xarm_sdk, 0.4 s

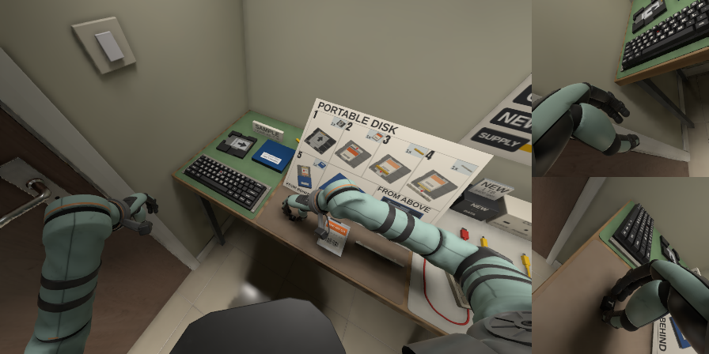R 402 -154 16, 0 0 -100, 74 67 0, 23, tips 12 21 105, 20 58 105, 6 57 105. L 422 241 82, 0 0 -100, -100 0 0, 26, tips 12 -20 104, 20 -58 105, 6 -59 105. Base. Head -9 43. Camera 146 -14 547, 61 -12 -78, -16 -99 2
right.set_servo_cartesian([402.1, -154.1, 15.6, -179.9, -0.2, 132.1])
right.set_gripper_position(245)
right.move_thumb(12.4, 21.3, 104.7)
right.move_index(19.8, 57.5, 105.2)
right.move_middle(5.6, 56.8, 105.1)
left.set_servo_cartesian([422.0, 240.8, 82.1, -180.0, 0.1, -90.0])
left.set_gripper_position(275)
left.move_thumb(12.5, -19.9, 104.4)
left.move_index(20.2, -58.4, 105.2)
left.move_middle(5.6, -58.8, 105.3)
base.move(0.0, 0.0, 0.0)
head.move(-9.3, 43.2)

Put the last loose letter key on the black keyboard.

right.set_servo_cartesian([399.6, -151.9, 12.1, -179.8, -0.1, 144.2])
right.set_gripper_position(244)
right.move_thumb(12.5, 20.8, 104.7)
right.move_index(19.8, 56.6, 105.2)
right.move_middle(5.5, 57.0, 105.8)
left.set_servo_cartesian([422.4, 240.6, 82.0, -180.0, 0.1, -90.0])
left.set_gripper_position(276)
left.move_thumb(12.4, -19.6, 104.3)
left.move_index(20.4, -57.9, 105.6)
base.move(0.0, 0.2, 0.0)
head.move(-9.2, 43.2)
